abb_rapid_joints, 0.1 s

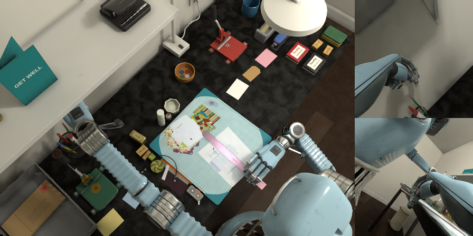R joints -8 24 25 124 120 -94 -73, 283 -143 761, 5 62 -79, 6 78 62, 33, tips 16 64 127, 25 114 127, 6 114 127, -11 115 122, -28 118 106. L joints 98 22 12 36 17 -60 -12, 890 137 991, 21 -3 -98, -95 21 -21, 0, tips 17 -86 124, 26 -100 127, 7 -100 127, -9 -65 58, -22 -63 51. Torso joints 214. Camera 328 245 1958, 27 -29 -92, -75 -66 -1
T_ROB_R: MoveAbsJ [-8.5,23.6,24.5,123.6,119.6,-94.4,-73.1], vmax, fine, tool0;
T_ROB_R: g_MoveTo 33.3;
T_ROB_R: Set_thumb [16.4,64.4,126.7];
T_ROB_R: Set_index [24.8,114.1,127.4];
T_ROB_R: Set_middle [6.5,114.2,127.3];
T_ROB_R: Set_ring [-11.2,114.6,122.4];
T_ROB_R: Set_little [-27.7,117.6,106.3];
T_ROB_L: MoveAbsJ [97.7,22.0,11.9,35.8,16.8,-59.7,-11.9], vmax, fine, tool0;
T_ROB_L: g_MoveTo 0.0;
T_ROB_L: Set_thumb [16.9,-85.6,124.3];
T_ROB_L: Set_index [25.9,-100.2,127.2];
T_ROB_L: Set_middle [6.8,-99.6,127.0];
T_ROB_L: Set_ring [-9.5,-64.7,57.8];
T_ROB_L: Set_little [-21.8,-62.9,50.7];
Set_torso [213.7];

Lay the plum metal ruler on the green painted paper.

T_ROB_R: g_MoveTo 25.5;
T_ROB_R: Set_thumb [16.4,68.9,127.7];
T_ROB_R: Set_index [24.8,109.6,127.4];
T_ROB_R: Set_middle [6.5,109.7,127.3];
T_ROB_R: Set_ring [-11.2,110.1,122.4];
T_ROB_R: Set_little [-27.7,113.6,106.3];
T_ROB_L: MoveAbsJ [96.6,22.0,12.1,36.2,17.1,-59.2,-12.4], vmax, fine, tool0;
T_ROB_L: Set_thumb [17.8,-91.0,122.1];
T_ROB_L: Set_index [24.6,-95.4,126.0];
T_ROB_L: Set_middle [6.3,-95.1,125.0];
T_ROB_L: Set_ring [-10.3,-64.3,58.4];
T_ROB_L: Set_little [-21.5,-62.6,50.8];
